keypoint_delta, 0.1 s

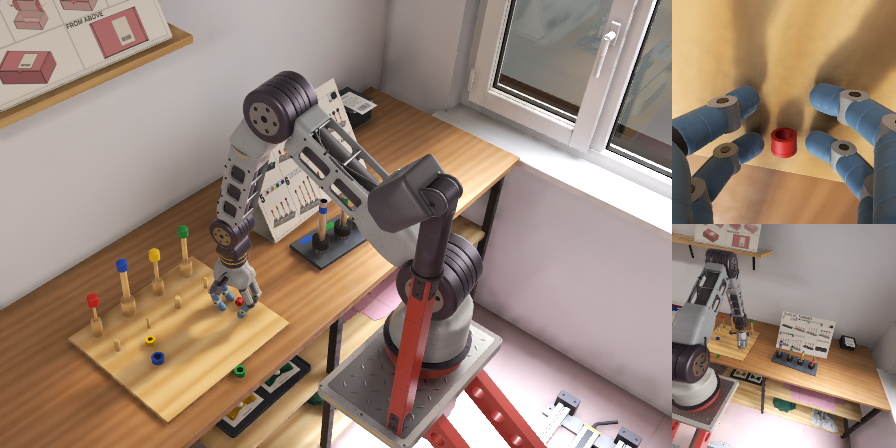R -155 1400 1307, 1 100 1, -91 0 41, 32, tips 18 -23 146, 18 25 146, -18 23 146, -18 -23 146. Base. Camera 1425, 4 65 76, 100 -6 0

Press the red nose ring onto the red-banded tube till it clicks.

R506500514495498473486498476t500500500i500502501m500500500r500499501 B500500500
